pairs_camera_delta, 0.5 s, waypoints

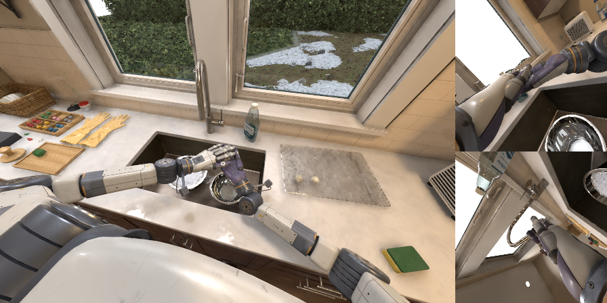R 12 -17 582, -23 -90 -38, -42 -26 87, 29, tips 56 104 74, 27 143 97, 4 154 102, -18 145 97, -40 123 85. L -32 71 656, 52 33 79, -71 68 19, 29, tips 56 -104 74, 27 -142 99, 4 -154 101, -17 -144 99, -40 -123 85. Base. Head 22 48. Camera 1548, 0 -67 -74

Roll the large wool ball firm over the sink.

R: position x=+0 y=-1 z=-2 rotation rx=+0.0 ry=-0.1 rz=+0.1 grip=-1 thumb thumb_x=+0 thumb_y=+0 thumb_z=+0 index index_x=+0 index_y=+0 index_z=+0 middle middle_x=+0 middle_y=+0 middle_z=+0 ring ring_x=+0 ring_y=-1 ring_z=+1 little little_x=+0 little_y=-1 little_z=+0 | L: position x=+28 y=+28 z=-23 rotation rx=-0.2 ry=-0.3 rz=+0.1 grip=-1 thumb thumb_x=-1 thumb_y=+0 thumb_z=+0 index index_x=+0 index_y=-3 index_z=-4 middle middle_x=+0 middle_y=+1 middle_z=+1 ring ring_x=+0 ring_y=+1 ring_z=+0 little little_x=+0 little_y=+0 little_z=+0 | base forward=+0 left=+0 turn_left=+0.0
